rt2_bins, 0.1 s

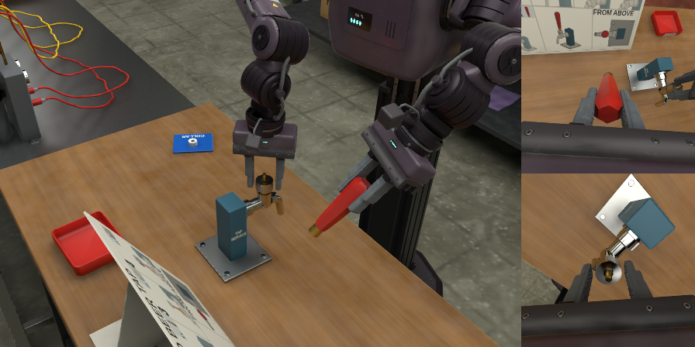R 500 39 153, 0 0 -100, 59 -81 0, 43. L 537 259 266, 47 -39 -79, -42 -89 19, 30. Base. Camera 1106 616 812, -57 -55 -61, -70 71 0

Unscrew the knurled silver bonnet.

0 129 128 128 128 128 85 156 128 128 128 128 128 128 255 128 128 128
